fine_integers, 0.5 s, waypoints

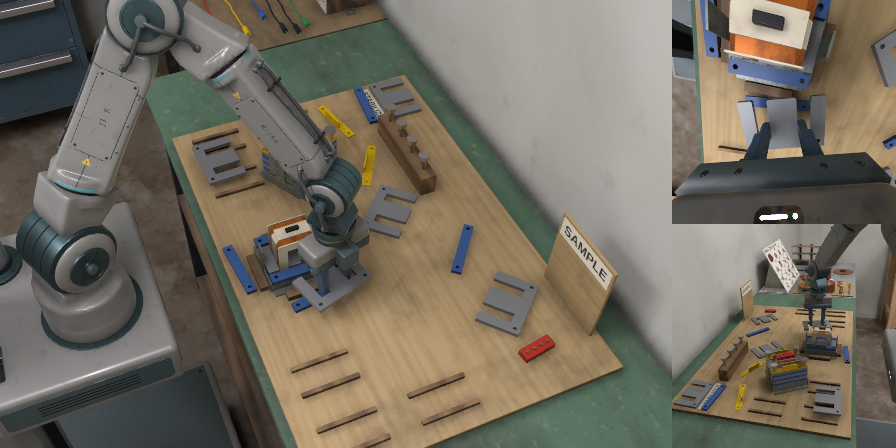R 447 -110 78, 0 0 -100, 96 28 0, 38. Base. Camera 143 -849 1138, 25 61 -76, 92 -39 -1
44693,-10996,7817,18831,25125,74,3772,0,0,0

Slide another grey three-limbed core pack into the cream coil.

41303,-9182,8687,22344,22083,79,2765,0,1,-7
